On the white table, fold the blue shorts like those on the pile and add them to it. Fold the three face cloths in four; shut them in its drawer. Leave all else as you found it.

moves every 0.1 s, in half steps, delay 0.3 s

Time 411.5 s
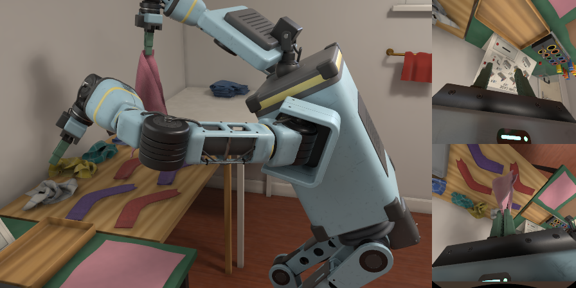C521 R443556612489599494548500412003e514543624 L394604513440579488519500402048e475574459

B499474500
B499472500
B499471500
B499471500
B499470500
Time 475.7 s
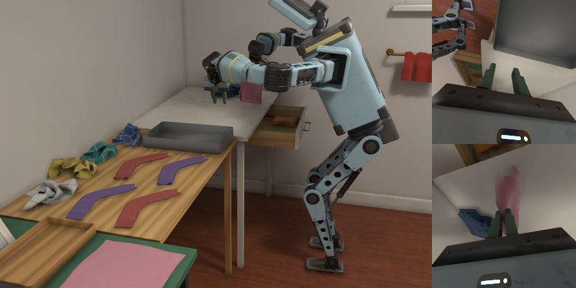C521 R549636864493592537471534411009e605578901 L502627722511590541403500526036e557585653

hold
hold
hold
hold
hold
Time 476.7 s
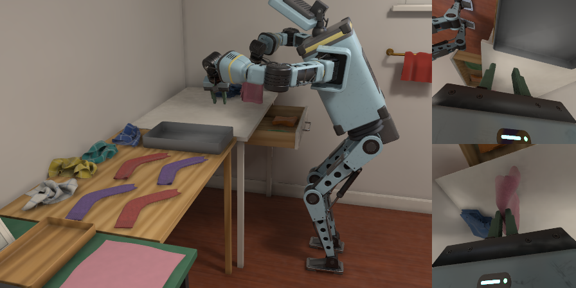C521 R550636867493592537471534411009e606578902 L502626722511590541403500526036e557585653

hold
hold
hold
hold
hold
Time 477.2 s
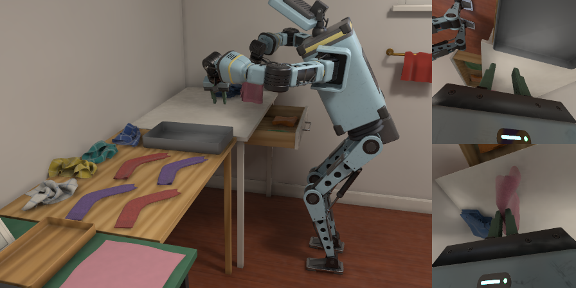C521 R550636867493592537471534411009e606578902 L502626722511590541403500526036e557585653

hold
hold
hold
hold
hold
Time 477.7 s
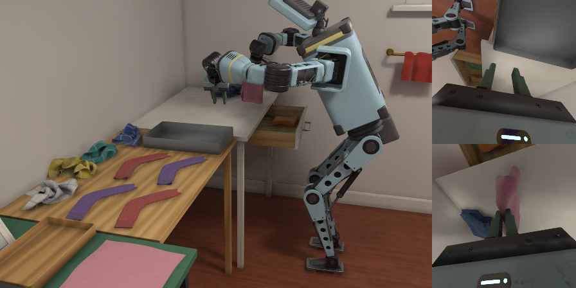C521 R550636867493592537471534411009e606578902 L502626722511590541403500526036e557585653

hold
hold
hold
hold
hold
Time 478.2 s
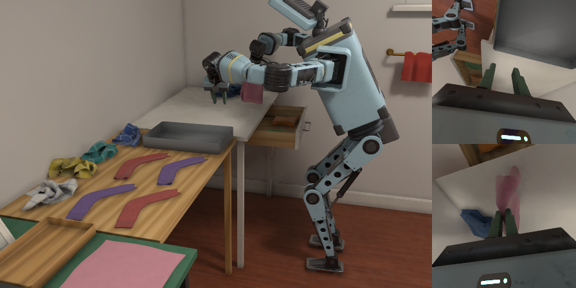C521 R550636867493592537471534411009e606578902 L502626722511590541403500526036e557585653

hold
B493500500
B480500500
B465500500
B453500500
B445500500
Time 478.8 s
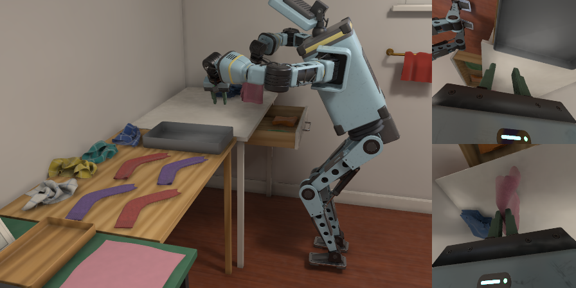C521 R552637866493593537471534411009e610578901 L504627722512590541403501526036e560585652

R502498499 B442500499
B443500499
B449500500
B458500500
B470500500
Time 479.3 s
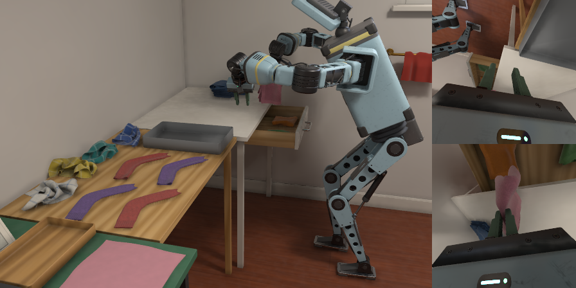C521 R582636858493592537470534411009e638578893 L533626713511590541403500526036e588585644

B485500500
hold
hold
hold
hold
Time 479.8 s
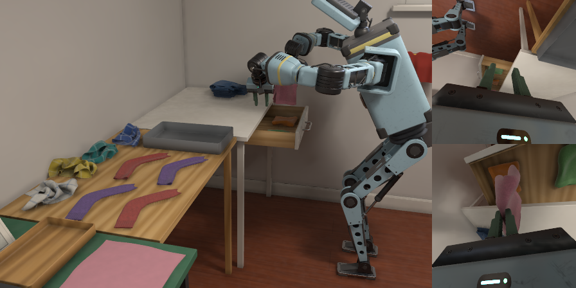C521 R596636853492592537470534411009e652578889 L547626709511590541403500526036e602585640

hold
hold
hold
hold
hold
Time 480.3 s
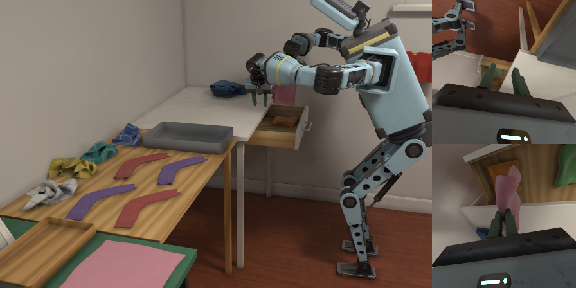C521 R595636854493592537470534411009e651578889 L546626710511590541403500526036e601585640

hold
hold
hold
R501508502
R501518504
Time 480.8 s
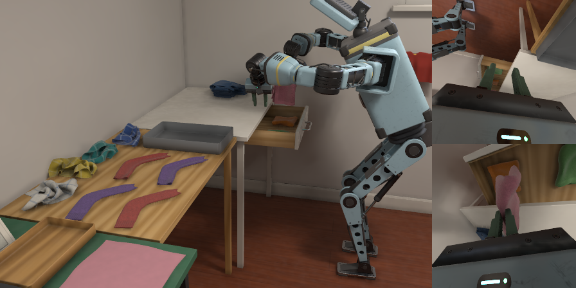C521 R595636854493592537470534411009e651578889 L546626710511590541403500526036e601585640

R502522506
R500522506502502499500
R499524504
R501528504
R501530504
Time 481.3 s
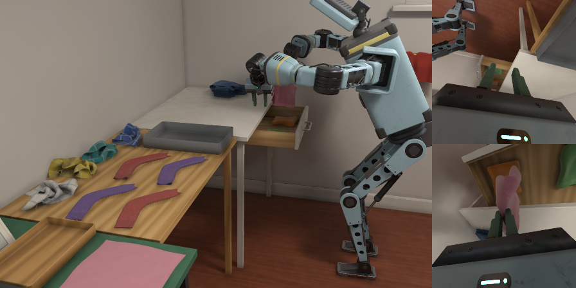C521 R595641855493592538470534411009e652581890 L546626710511590541403500526036e601585640

R499530504502500499500
R499530504
R499530503502502499500
R501532502
R501534502e497510499
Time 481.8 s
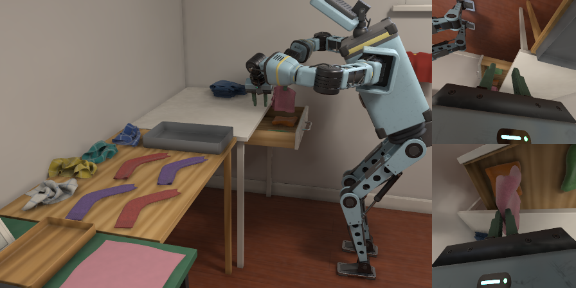C521 R595649856494592539470535411009e651585890 L546626710511590541403500526036e601585640

R501536502503500501500e495510497
R501536502e492512494
R500536500502502499500e495516497
R499534498
R499538496
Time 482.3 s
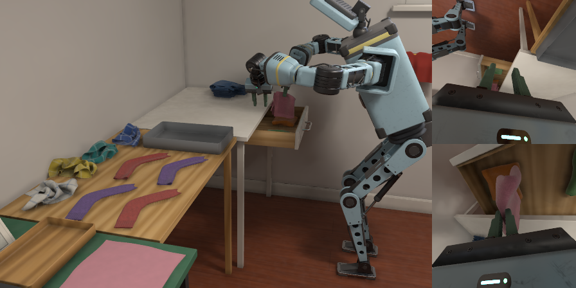C521 R595659856494591540469537412009e650588889 L546627710511590541403500526036e601585640

R499536496
R498534494
R498532492
R495528485
R493522479
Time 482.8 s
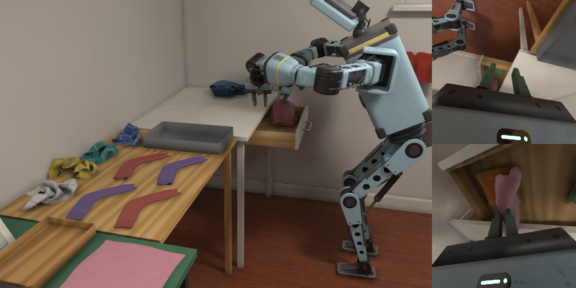C521 R595668855495591540469537412009e648594887 L546626710511590541403500526036e601585640

R492520475
R493520473
R494520475
R493520477e482508483
R493518479e482506483
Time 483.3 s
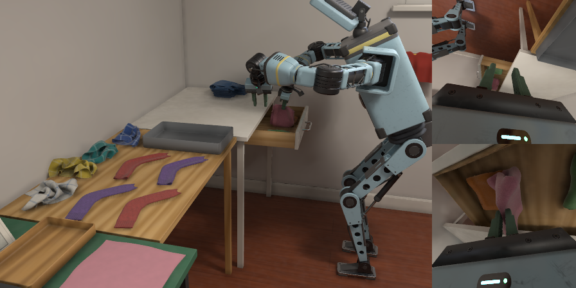C521 R593675850495591540469537412009e643598883 L546626710511590541403500526036e601585640

R493516479e484508484
R496518480
R494516483
R497516484
R496514487
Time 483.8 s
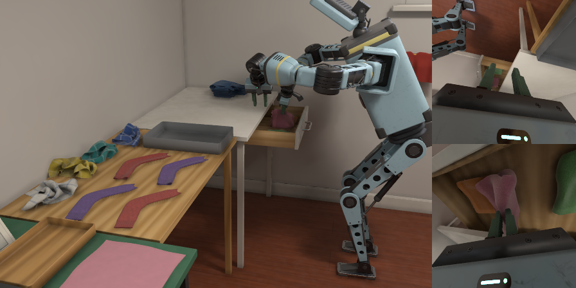C521 R592680844495591540469537412009e638601878 L546626710511590541403500526036e601585640

R498508492
hold
hold
hold
hold
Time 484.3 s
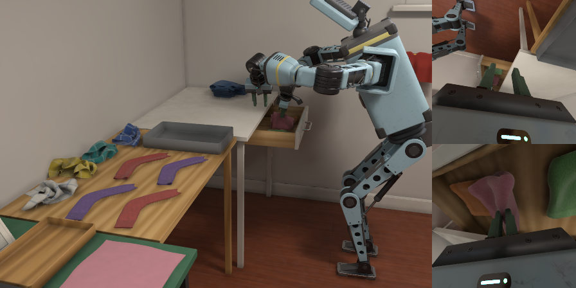C521 R591683841495591540469537412009e636603876 L546626710511590541403500526036e601585640

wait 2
R498506494
R496512489
R495516485
R495516485
R494518483
R496520480
R495520478
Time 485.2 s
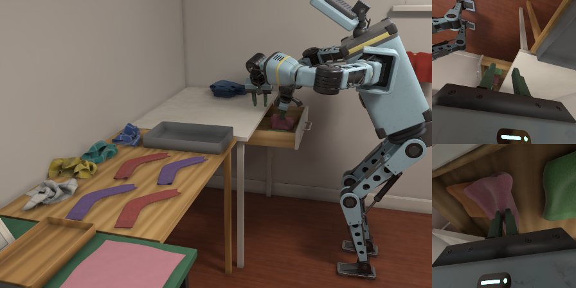C521 R590686838495591540469537412009e635605873 L546626710511590541403500526036e601585640

R494520481
R494520481
R494520481
R494518481e487506479
R496516482
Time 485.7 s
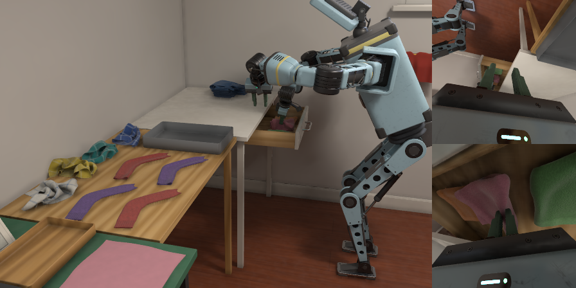C521 R589692832495591540469537412009e632609868 L546626710511590541403500526036e601585640

R495514485
R496514489
R498508492
hold
hold
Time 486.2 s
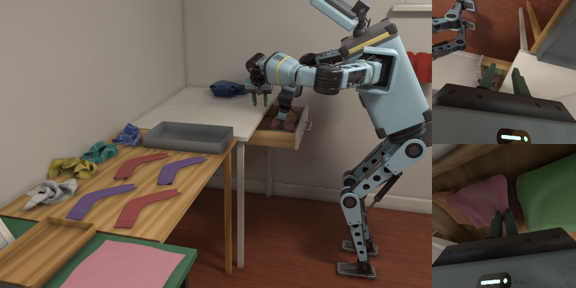C521 R587696828495591540469537412009e629612864 L546626710511590541403500526036e601585640

hold
R500500500500500500525
hold
hold
hold
hold
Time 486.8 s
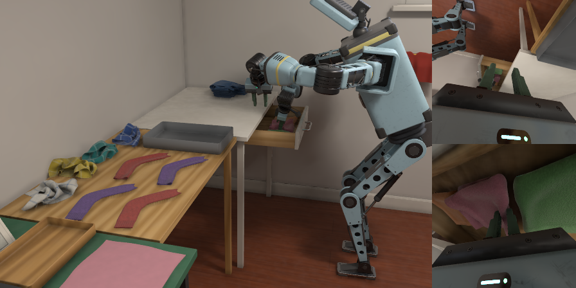C521 R587696828495591540469537412027e629612863 L546626710511590541403500526036e601585640

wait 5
R500492494
R500484487
R499478484
R499476484
R501474485
R502472487
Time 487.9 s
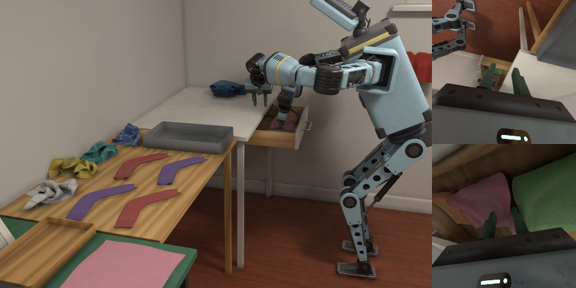C521 R587694826495591540469537412034e628611863 L546626710511590541403500526036e601585640

R504468492498498501500
R504468494495498504500
R507468496493500504500
R508468498493498504500e506478519
R506468498493498504500
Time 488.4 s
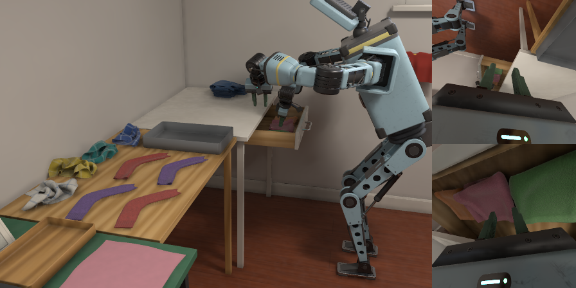C521 R588686822494592539469535412034e628608864 L546626709511590541403500526036e601585640

R506468498492500502500
R506470498492500502500
R508474498495498504500
R506474498495498504500
R504478501494498502500
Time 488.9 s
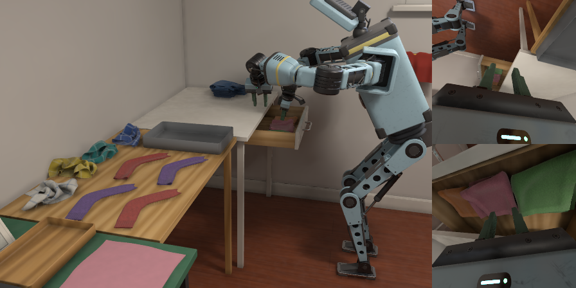C521 R589677822490594533469528409034e631603869 L546626710511590541403500526036e601585640

R503488501
hold
hold
hold
R492504496498500501497
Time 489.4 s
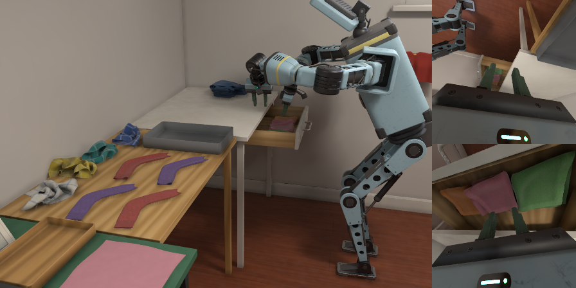C521 R591672822487595529470524408034e633601872 L546626710511590541403500526036e601585640

R485508494498500501495
R481512494498500501500
R479512494498500501496
R479514494497500499500
R479516494496500499496
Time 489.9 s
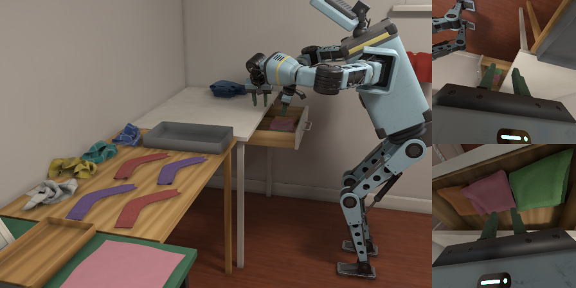C521 R588674821487595527470522407029e632602871 L546626710511590541403500526036e601585640

R477518495
R478518497496500501496e494504489
R480518496
R482520497496500499495
R483524499496498499500
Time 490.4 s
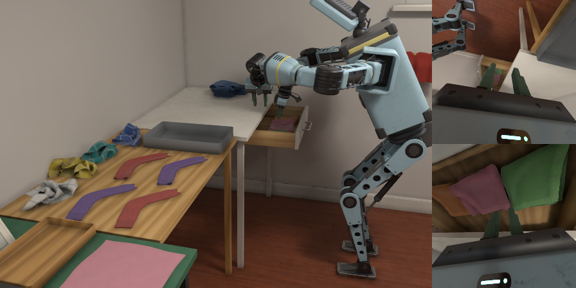C521 R582678819487596524469520407017e630604868 L546626710511590541403500526036e601585640

R483522499496498499497
R485524501496500499500
R486526502496500501500
R488530502494498502500
R489534504494498502493
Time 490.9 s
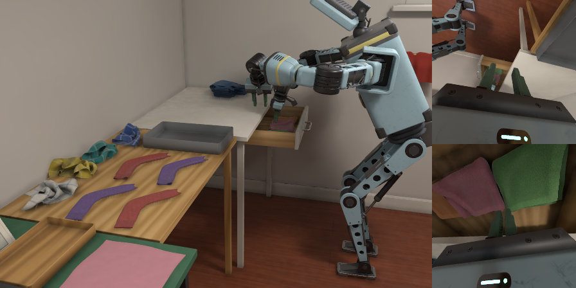C521 R577684819488597521470516406007e629607866 L546626710511590541403500526036e601585640

R492532507494500502500
R494530506494500502500
R495520512
R501510516e506498511
R506506523498500501500e510494518
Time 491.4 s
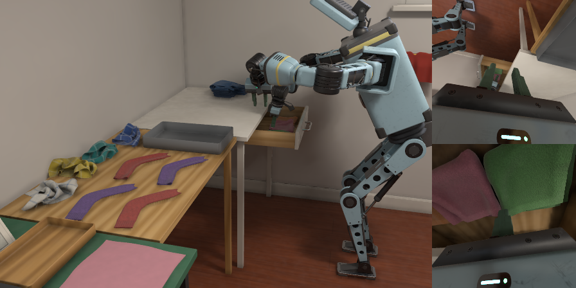C521 R575693820486598516471511405000e631612865 L546626710511590541403500526036e601585640

R507504529e513496521
R510504530
R509504527
R506504525
R506506523
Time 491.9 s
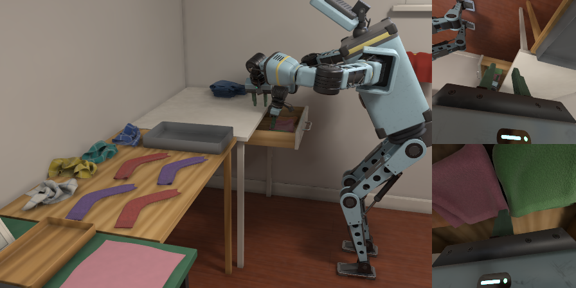C521 R576695827486598514471510405000e634612870 L546627710511590541403500526036e601585640

R505506522
R506504519
R506502519
R504500518
R501500510
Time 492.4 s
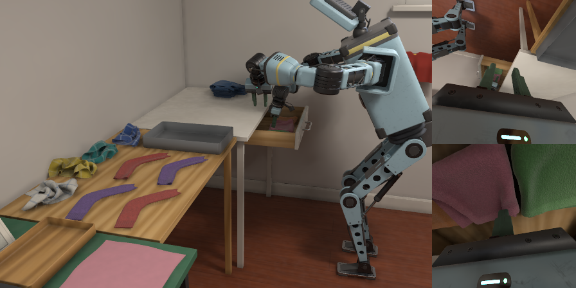C521 R578696833486598515471510405000e637612874 L546626710511590541403500526036e601585640

hold
hold
R502490499
R501480497
R502474493
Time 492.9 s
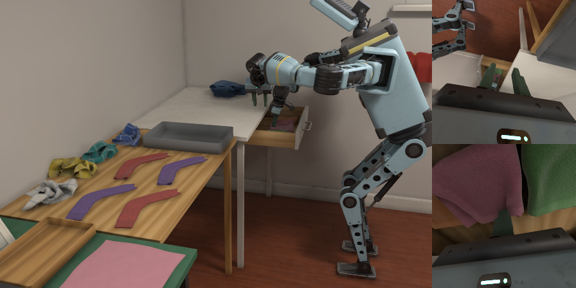C521 R578696835486598514471510405000e638612875 L546626710511590541403500526036e601585640

R503474491502498499510
R505476490504498499500e493482498
R508480487506500498518
R514484485508500498500
R517486482508498498512
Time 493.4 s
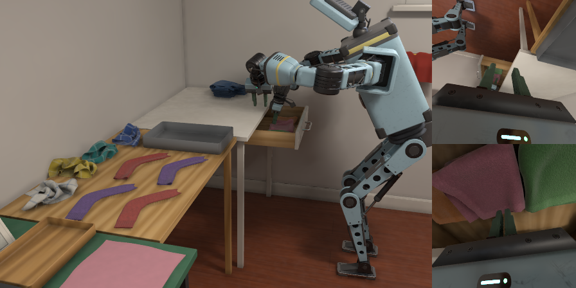C521 R579690834486598516472511405010e638608876 L546626710511590541403500526036e601585640

R518488479508498498500
R520492479508500498508
R518494479506500498500
R517496482504500499500
hold
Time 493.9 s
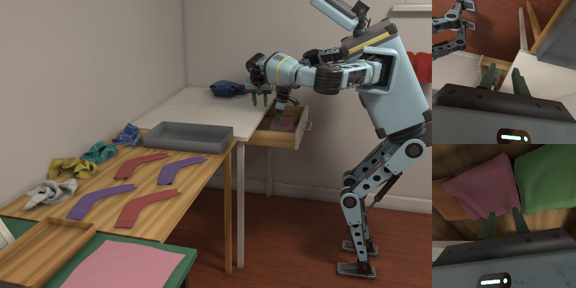C521 R584686828488597523473519406044e635607873 L546627710511590541403500526036e601585640

R503500497
R502500499
hold
R502498499500500500497
R506488500
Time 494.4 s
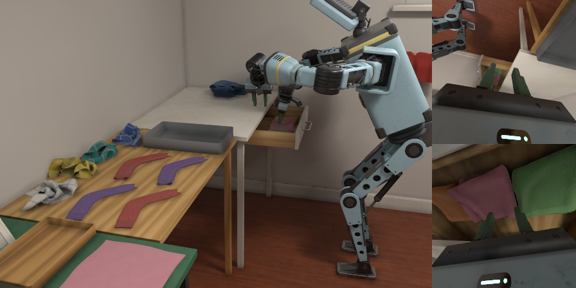C521 R586686826488596524473520406044e634607872 L546626710511590541403500526036e601585640

R512474498498500501496
R518466498496500501500
R521464500494500502495e513476521
R525468498494500500500
R528476497494500500494
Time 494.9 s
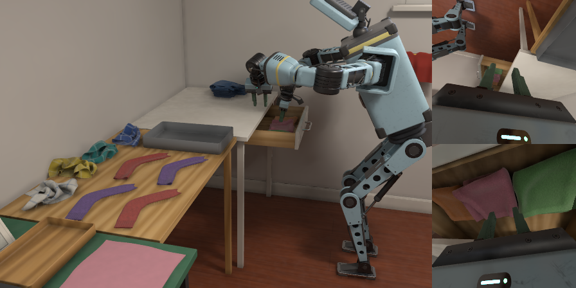C521 R589681826488597523473519406037e636605875 L546626710511590541403500526036e601585640

R533486498494500502500
R537494498494500502494
R544500498494500500500
R549500497494500500494
R552500498494500500500
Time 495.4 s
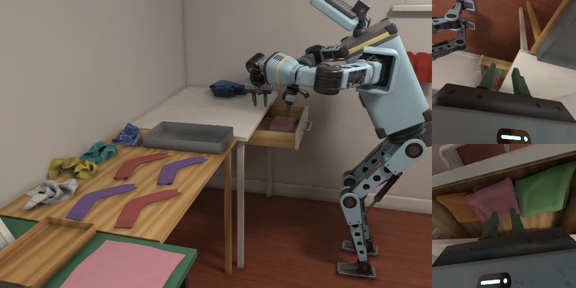C521 R597675825486598517472513405020e641602881 L546626710511590541403500526036e601585640

R554500497494500500495
R554502497492500501500e530498522
R552502498492500501500
R549504501494500500500
R547510502496500499493
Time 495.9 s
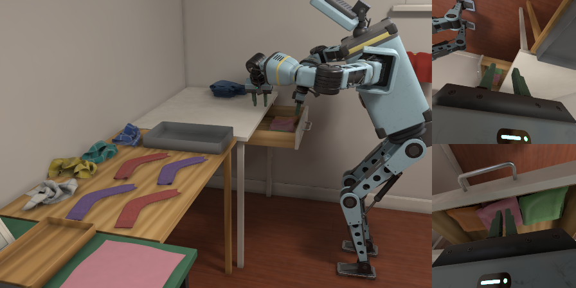C521 R612675824486598510472506404007e650603887 L546627710511590541403500526036e601585640

R542520501496498499500
R538528500496498501500
R523530501
R509530501499500503500
R498532501
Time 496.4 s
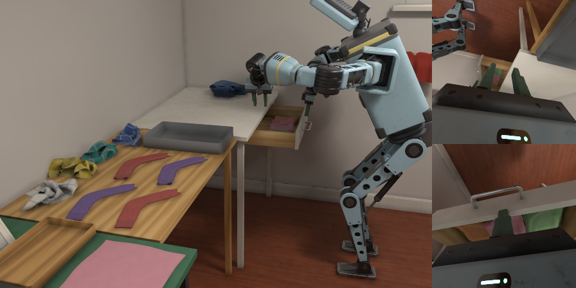C521 R624679825485599506473501404000e658606892 L546626710511590541403500526036e601585640

R494530502
R494518502501500502500
hold
hold
hold
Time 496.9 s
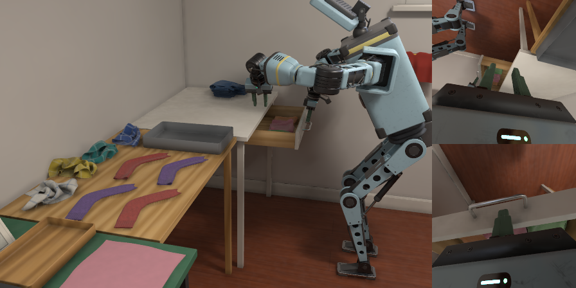C521 R624686825484599505473501404000e659610891 L546626710511590541403500526036e601585640

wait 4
R492498502
R487498504498500501500
R486500502e494490500
R487502504
R487500504
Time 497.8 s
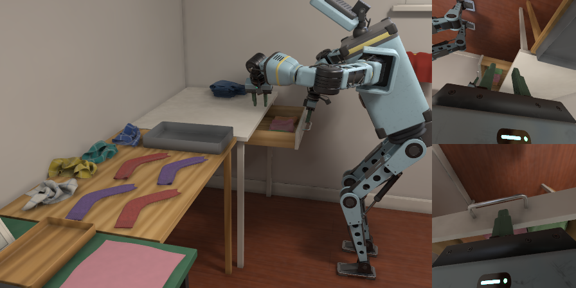C521 R623686825483598505473500404000e660610891 L546626710511590541403500526036e601585640

R483500506
R477500507
R473498509501500504500
R471498509502500506500
R469498508
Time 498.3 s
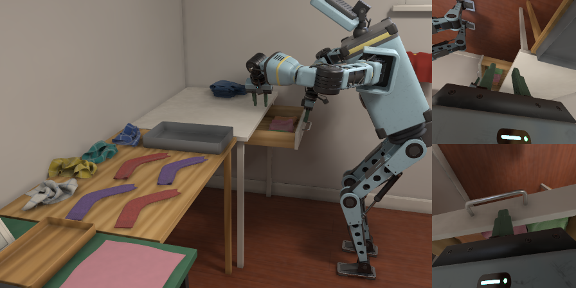C521 R621686826484599504473500404000e658608891 L546626709511590541403500526036e601585640

R467498509502500506500
R463498510
R461498510502500508500
R459498511
R459498511502500506500
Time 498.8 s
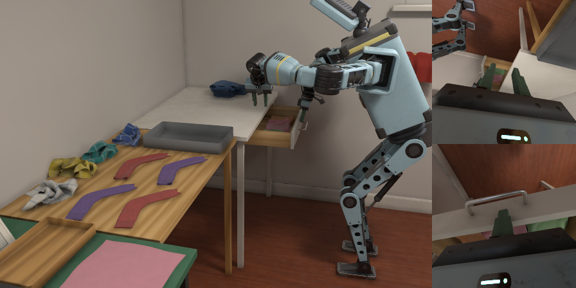C521 R615686828482598505473500404000e657608891 L546626710511590541403500526036e601585640

R458498512502500508500
R458498512e488490495
R457498510501500508500
R457496510
R459496509502500506500
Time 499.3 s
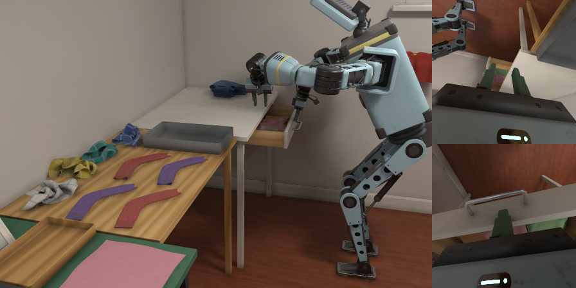C521 R606687830479598506473500404000e654607889 L546626710511590541403500526036e601585640

R457496510502500508500
R457496510501500508500
R457496510501500508500
R457496510502500508500
R457496510502500508500
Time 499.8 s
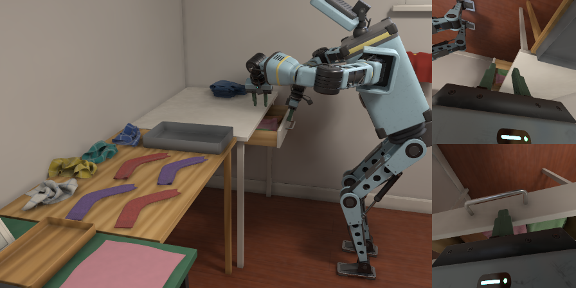C521 R597687833476597507473500404000e652607888 L546626710511590541403500526036e601585640

R457496510
R457496510500500506500
R459496509501500508500e487494494
R463496508
R465494507502500506500
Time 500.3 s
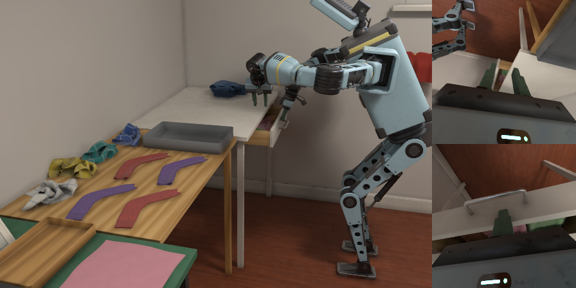C521 R588687835473596508473500404000e649607886 L546626710511590541403500526036e601585640

R465494507502498506500
R466494507501498508500
R470494505
R472494505502500506500
R472494505
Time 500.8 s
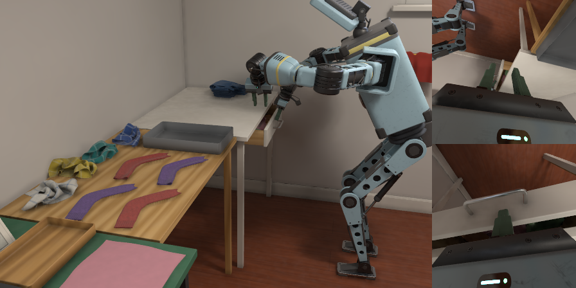C521 R581687837471595508473500404000e647607884 L546626710511590541403500526036e601585640

R476496504
hold
R490496501
hold
hold
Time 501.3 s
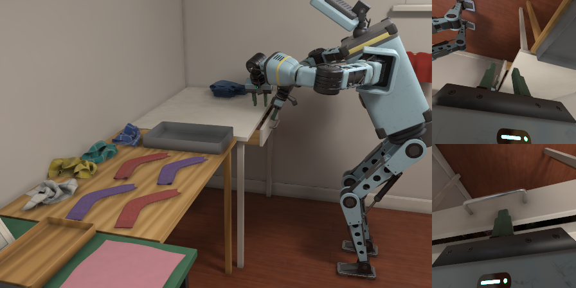C521 R576687839469595509473500404000e645607883 L546626710511590541403500526036e601585640

R487494500500500506500
R484492501
R480492502501500508500
R478492503
R480492504
R482494504
R482494504
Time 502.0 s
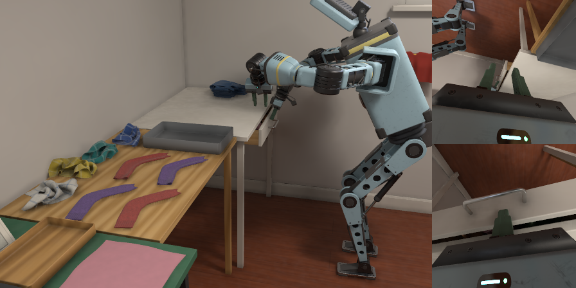C521 R575686839467594509473500404000e645607883 L546626710511590541403500526036e601585640

R480494504
R480494504
R480494504
R482494504
R482494504
